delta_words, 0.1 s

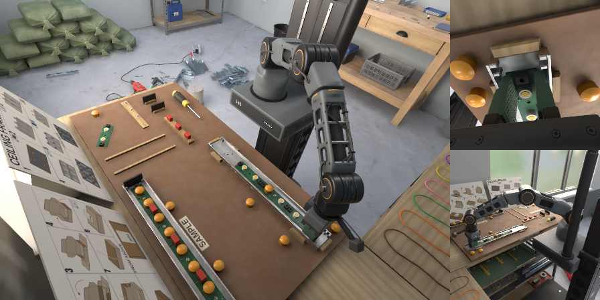R 300 639 352, 0 100 0, -77 0 -64, 26. Base. Camera 680, 6 71 70, 100 -9 0

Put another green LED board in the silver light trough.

R up 3 open 5 B500500500
